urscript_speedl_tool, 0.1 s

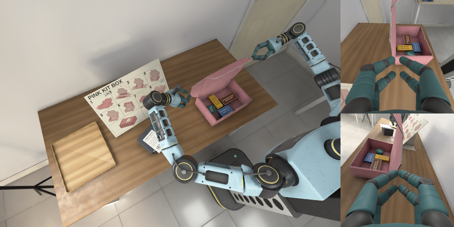R 506 676 679, -80 51 -32, -51 -28 82, 0, tips 19 -5 131, 19 10 131, -19 9 131, -19 -7 131. L 90 701 417, 71 56 42, 51 0 -86, 7, tips 19 12 131, 19 -12 131, -19 -10 131, -19 14 131. Base. Camera 898, 1 91 42, 100 -1 0

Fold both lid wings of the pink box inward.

speedl(in_tool([0.027, 0.009, 0.066, -0.01, -0.01, 0.13]), a=5) # right
rq_move(255) # right
set_thumb([0.000, 0.000, 0.000]) # right
set_index([0.000, 0.000, 0.000]) # right
set_middle([0.000, -0.011, 0.000]) # right
set_ring([0.000, 0.000, 0.000]) # right
speedl(in_tool([0.034, -0.011, 0.042, 0.00, 0.00, 0.00]), a=5) # left
rq_move(254) # left
set_thumb([0.000, -0.012, 0.000]) # left
set_index([0.000, 0.011, 0.000]) # left
set_middle([0.000, 0.014, 0.000]) # left
set_ring([0.000, -0.011, 0.000]) # left
set_base([0.000, 0.000, 0.00])
